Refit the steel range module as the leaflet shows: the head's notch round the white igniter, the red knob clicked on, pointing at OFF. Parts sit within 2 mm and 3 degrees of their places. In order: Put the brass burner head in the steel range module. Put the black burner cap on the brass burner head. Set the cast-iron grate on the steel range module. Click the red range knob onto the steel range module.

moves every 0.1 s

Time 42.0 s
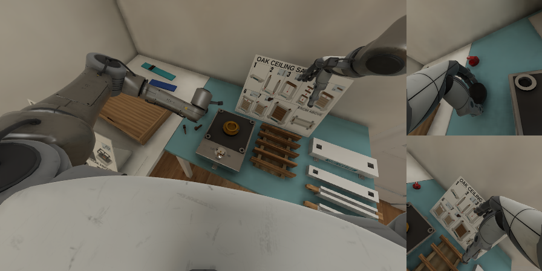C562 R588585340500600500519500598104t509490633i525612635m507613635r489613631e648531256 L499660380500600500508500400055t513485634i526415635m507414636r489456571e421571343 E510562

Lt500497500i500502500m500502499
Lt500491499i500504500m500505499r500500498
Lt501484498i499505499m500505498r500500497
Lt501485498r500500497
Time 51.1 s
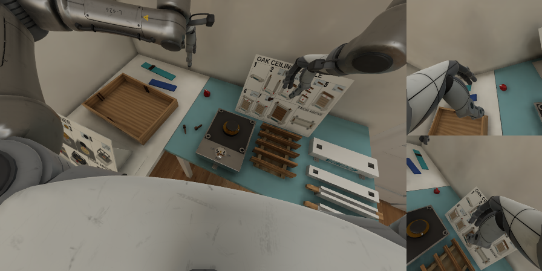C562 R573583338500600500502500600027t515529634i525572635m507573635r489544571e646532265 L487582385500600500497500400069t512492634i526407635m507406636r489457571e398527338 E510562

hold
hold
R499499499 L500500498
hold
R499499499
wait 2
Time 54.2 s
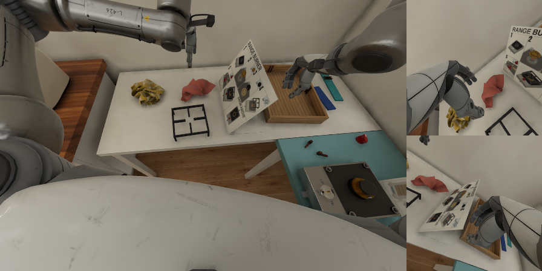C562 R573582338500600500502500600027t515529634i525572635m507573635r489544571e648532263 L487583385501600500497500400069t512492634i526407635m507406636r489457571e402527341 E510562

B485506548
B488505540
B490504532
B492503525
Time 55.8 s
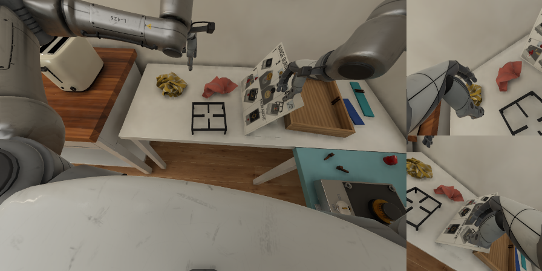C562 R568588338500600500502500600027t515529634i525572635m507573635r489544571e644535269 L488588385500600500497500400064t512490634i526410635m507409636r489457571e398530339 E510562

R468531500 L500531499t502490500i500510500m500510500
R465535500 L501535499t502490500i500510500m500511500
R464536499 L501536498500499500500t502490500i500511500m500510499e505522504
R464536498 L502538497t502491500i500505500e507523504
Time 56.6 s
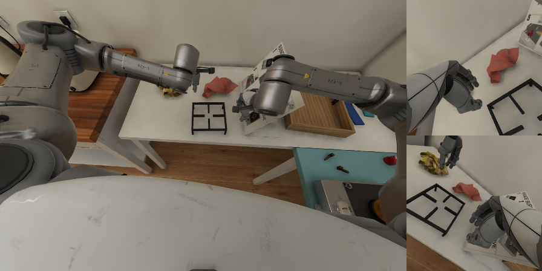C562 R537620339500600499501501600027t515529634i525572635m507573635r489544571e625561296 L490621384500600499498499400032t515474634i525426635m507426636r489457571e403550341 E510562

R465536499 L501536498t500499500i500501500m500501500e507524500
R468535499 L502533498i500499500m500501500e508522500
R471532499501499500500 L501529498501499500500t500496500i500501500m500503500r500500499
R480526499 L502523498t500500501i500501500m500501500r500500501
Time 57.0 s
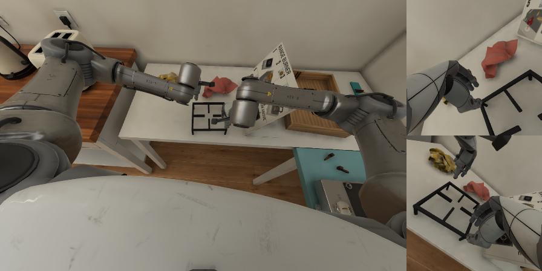C562 R524635339500600499501501600027t515529634i525572635m507573635r489544571e612574303 L490636383499600500499500400027t515471634i525427635m507428635r489457571e405560341 E510562

R490520499 L501517499t500498500i500501500m500501500r500500501
R496510498 L501509499t500501500m500499500
hold
R501499499
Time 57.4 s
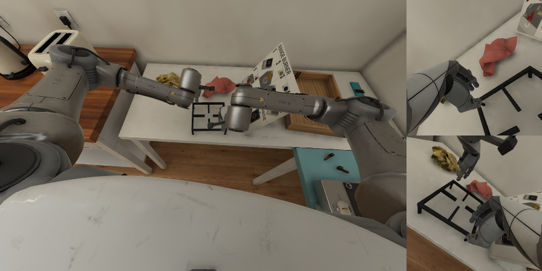C562 R522639339500600500501500600027t515529634i525572635m507573635r489544571e609578304 L491639384500600500499500400028t515471634i525427635m507428635r489457572e406563340 E510562

hold
hold
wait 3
R501500499 L501498499
hold
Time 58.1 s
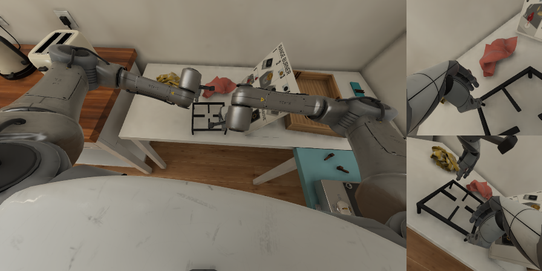C562 R522639339500600500501500600027t515529634i525572635m507573635r489544571e609578304 L491639384500600500499500400028t515472634i525427635m507427635r489457572e406563340 E510562

R501499499
hold
hold
R500507498 L500507498
R500515498 L500515497
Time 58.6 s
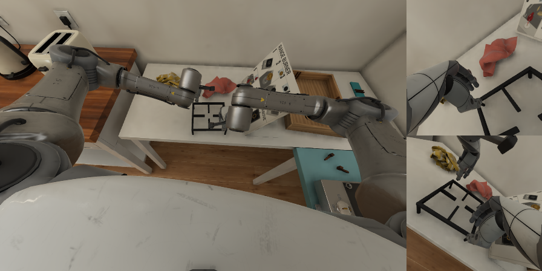C562 R523640339500600500501500600027t515529634i525572635m507573635r489544571e609579303 L491640384500600500499500400028t515472634i525427635m507427635r489457572e406564340 E510562

R500518498 L501518498
R500517498 L501518498e505510499
R500515498 L500516498e504508499
R501513499 L500513499e503508499
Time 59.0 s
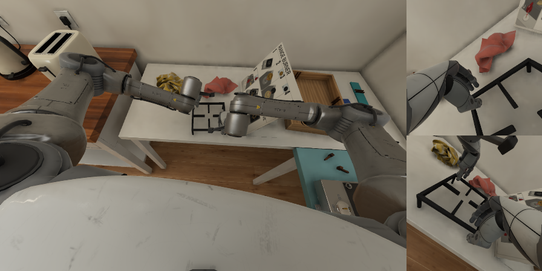C562 R523649339500600500501500600027t515529634i525572635m507573635r489544571e608583301 L491649383500600500499500400028t515472634i525427635m507427635r489457572e408569339 E510562

R500507499 L500507499
hold
hold
L500499498
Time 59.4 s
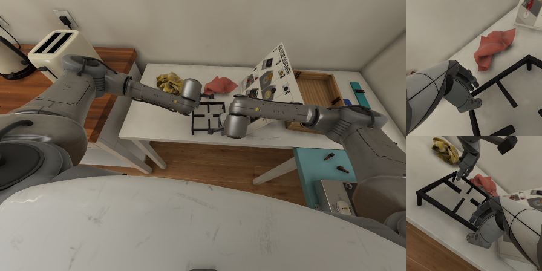C562 R523650339500600500501500600027t515529634i525572635m507573635r489544571e608584301 L491650383500600500499500400028t515472634i525427635m507427635r489457572e408570339 E510562

hold
hold
Rt500501500i500499500m500498500 Lt500498500i500501500m500501500
Rt501504500i500496500m500495500 Lt501495500i500504500m500504500
Lm500504500
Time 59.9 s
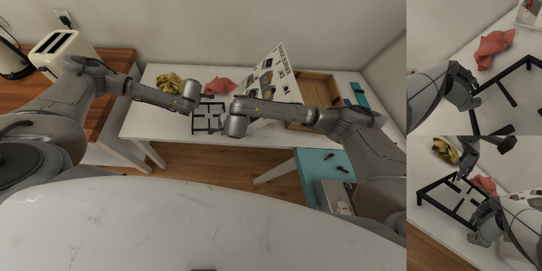C562 R523650339500600500501500600022t515531634i525570635m507569635r489544571e608584301 L491650383500600500499500400022t515468634i525430635m507430635r489457572e408570339 E510562

Ri500496500m500495500 Lt501496500i500504500m500505500
Rt500503500i500496500m500495500 Lt501496500i500504500m500505500
Ri500496500m500495500 Li500504500m500505500
Rt500503500i500496500m500495500 Lt501497500i500504500m500505500
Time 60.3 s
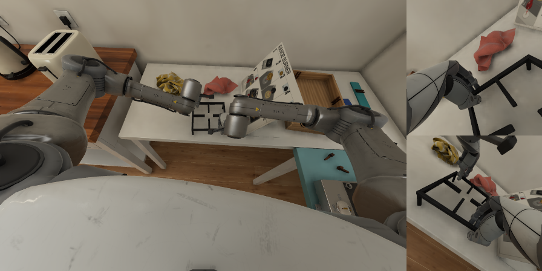C562 R523650339500600500501500600014t516535634i525565635m507564636r489544571e608584301 L491650383500600500499500400012t516464634i525435635m507436635r489457572e408570339 E510562

Rt500503501i500496500m500499500 Lt501497500i500504500m500505500
Ri500496500 Lt501497500i500504500m500499500
Rt501504500i500499500m500501499 Lt501497500i500505500m500499499
Rt501506500i500501500 Lt501497501i500499500
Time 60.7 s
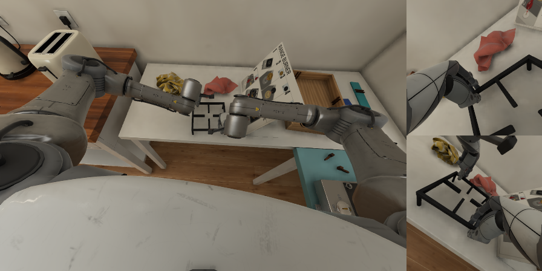C562 R523650339500600500501500600009t517538634i526563636m507564635r489544571e608584301 L491650383500600500499500400008t517461634i526438636m507436635r489457572e408570339 E510562

Lt501496500
Rt501505500 Lt501493498i499507498m500504499r500500499
Rt501508497i499494498m500496498 Lt502477489i497517494m499512495r500500497
Rt503525489i497485495m499488495r500500497 Lt505463479i495524490m498520490
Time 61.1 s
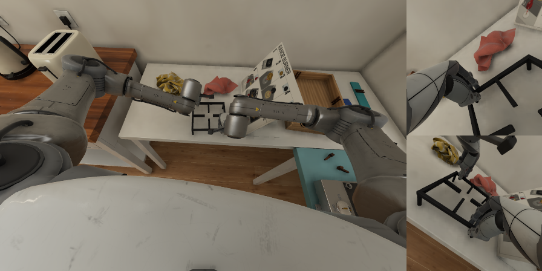C562 R523650339500600500501500600005t517542634i526563635m507564635r489544571e608584301 L491650383500600500499500400004t517458634i526438636m507438634r489457570e408570339 E510562

Rt505539478i496478491m499480490 Lt505459475i494525488m498520488r500500497
Rt506542474i496477489m499480489r500500497 Lt505459475m500520489r500500497
Rt506543474i496477489m497480489r500500497 Lt505459475r500500497
R500499499t506542474r500500497 Lt505459476i491525488m498519490r500500497
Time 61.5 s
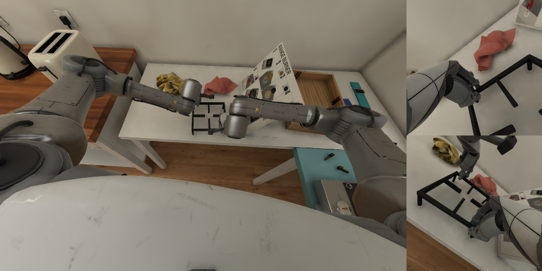C562 R523650339500600500500500600002t517543634i521562635m507562634r489544567e608584301 L491650383500600500499500400002t517457633i529439636m508439634r489457566e408570339 E510562

Rt506542474i499476489r500500497 Lt505459476r500499497
Rt505542474r500501497 Lt506459476i492525488r500499497
R500498499t505542474r500501497 L500497499t506459476r500499497
R500491499t505542474i497477489r500501497 L500490499t506459476
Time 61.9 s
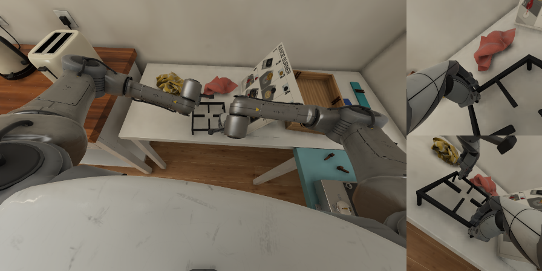C562 R523650339500600500501500600002t517544634i525562635m508562634r489545563e608584301 L491650383500600500499500400002t517458633i526439636m509439634r489455562e408570339 E510562

R500481499t505542475 L500481499t506459476r500499498
R499469499t505542475r500501498e502486506 L500469499t506459476
R500459499t505542475e503482507 L500458498t506459476r500498499
R500450499t505542475r500501499 L501448499t506459476
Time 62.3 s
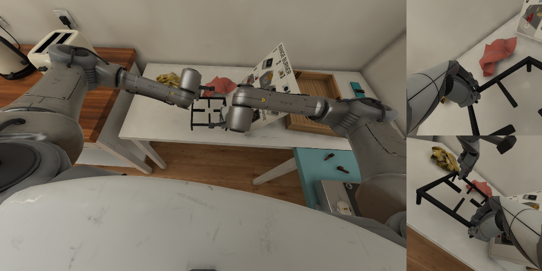C562 R523636338500600500501500600002t517544634i524562635m508562634r489546560e610578303 L491636383500600501499501400002t517458633i526439636m509439634r489454560e406563340 E510562

R500444499t505542475 L501444499t506459476e496465505
R500443499t505542475m497479488 L501443499t506459476e496463504
R500443500t505542475 L500442499t506459476e498464503
R500442500t505542475 L500441499t506459476m497519489e497465501
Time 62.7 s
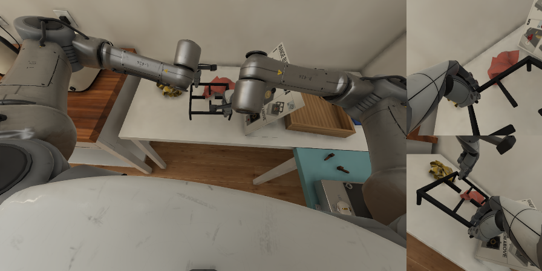C562 R523612339500600500501500600002t517544634i524562635m506562634r489546560e610565308 L491612383500600501499501400002t517457633i526439636m508439634r489453560e403548341 E510562

R500442499t505542475m499479489 L501442498t506459476e498464500
R500443498t504542475 L501442498t506459476e499464499
R500443499t504542475 L500442499t506459476e500466498
R500444499t504542475 L500444499t506459476e502469498
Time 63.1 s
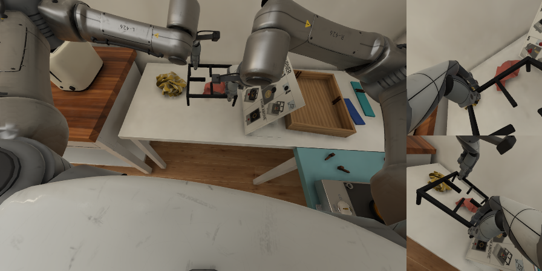C562 R523588339500600500500500600002t517544634i524562635m505562635r489546560e609550311 L491588383500600501499501400002t517458633i525439636m504439634r489453560e402533340 E510562

R500448499t504542475e498453504 L501448499t505459476e501470497
R500460498t504542475e500460500 L501459498t505459476
R500470499t504542475 L500469498t505459476
R500483499t503542475 L500483499t505459476
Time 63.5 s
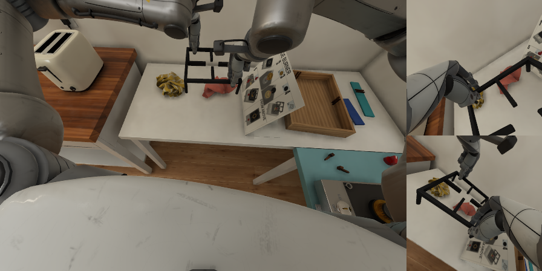C562 R523573339500600500500500600002t517543634i524562635m505562635r489546560e609534312 L491573383500600500499500400002t517458633i525439636m504439634r489453560e402523339 E510562

Rt503542475 Lt505459476
Rt503541475 L501498499t504459476
Rt503541475 Lt504459476
Rt503541475 Lt504459476
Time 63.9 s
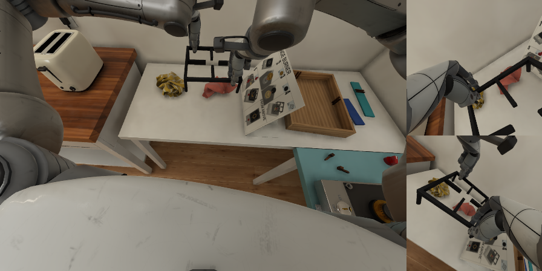C562 R523573339500600500500500600002t517543634i524562635m505562635r489546560e609533312 L491573383500600500499500400002t517458633i525439636m504439634r489453560e402522339 E510562

R500498498500501500500t502541475 Lt504459476
Rt502542475 Lt504459476
Rt502542475 Lt504459476
Rt502542475i498478490 Lt503459476 B500500499
Rt502542475 Lt503459476 B501500494
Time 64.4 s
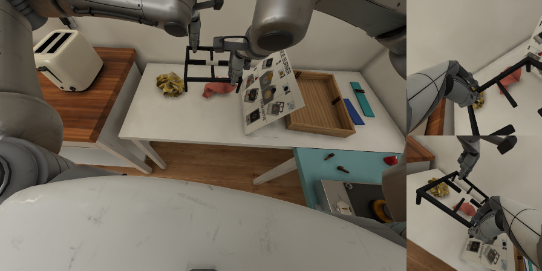C562 R522573339500600500501500600002t517543634i521562635m505562635r489546560e608533312 L491573383500600500499500400002t517458633i525439636m504439634r489453560e402522339 E510562

Rt501542475i500476489 Lt503459476 B502500487
Rt501542475i503474488 L501497498500499500500t503459476 B503500481
Rt501542475i502475488 Lt503459476 B503500475
Rt500542475i499478489 Lt502459476 B504499468
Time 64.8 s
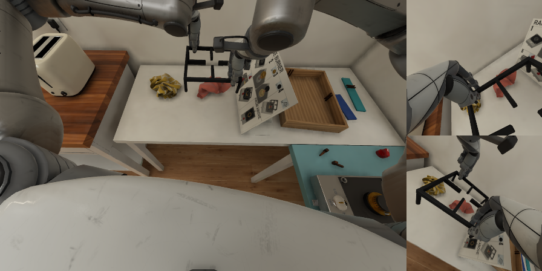C562 R523573339500600500501500600002t517543634i524561635m505562635r489546560e609534312 L491573383500600500499500400002t517458633i525439636m504439634r489453560e402522339 E510562

Rt500542475i497479490 Lt502459476 B506499461
Rt500542475 Lt502460476 B507499456
Rt500542475i499477489 Lt502460476 B507499451
Rt500542475i499478490 Lt502460476 B507499445
